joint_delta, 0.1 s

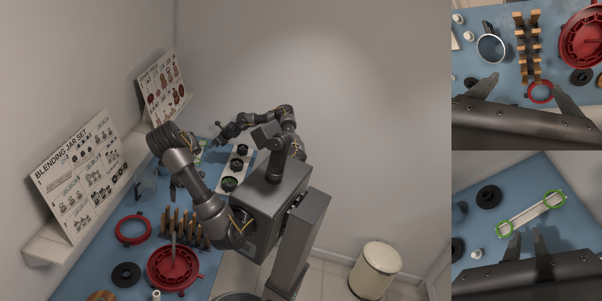R joints 94 63 -115 92 -32 -13 -71, 639 -475 102, 61 6 -79, 10 -100 0, 24. L joints 139 6 -126 122 -41 27 -158, 411 80 271, 0 0 -100, 0 100 0, 110. Torso joints 783. Base. Camera -281 976 1364, 39 -70 -60, -83 -55 10

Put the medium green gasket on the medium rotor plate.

R462425520361496471587500 L499500499499500501499500 B500500500
